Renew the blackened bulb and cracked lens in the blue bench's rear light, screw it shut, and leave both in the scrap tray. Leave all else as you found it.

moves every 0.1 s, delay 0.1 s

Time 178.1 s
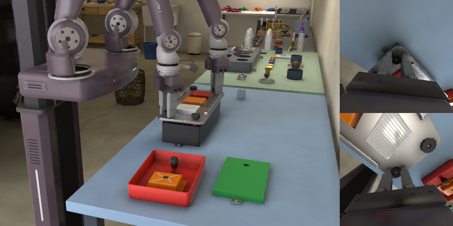C520 R500601531500600500560500420026e474479525 L546601596500600500530500405026e508485601

hold
hold
R499498500 L499498500
R499491500 L499491500
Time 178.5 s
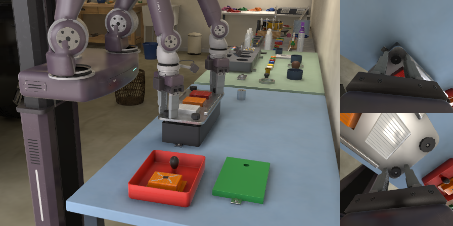C520 R501601530500600500558500419044e474479525 L546600595500600500529500404043e508485600

R498482500 L499482500
R498472500 L498471500
R497462498500500500540 L499461502500500500540
R493454493500500500540 L498453509500500500540
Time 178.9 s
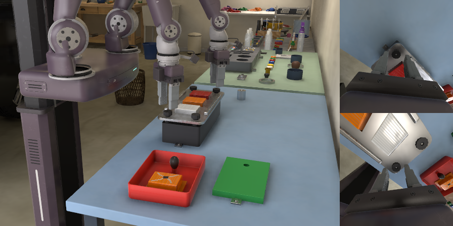C520 R501593530500600500558500419044e468474524 L546593595500600500529500404043e504480601

R488451488500499500532 L498450516500500500540
R483465482 L497463524500500500520
R480482478500500501500 L497481528
R485493482 L499493522
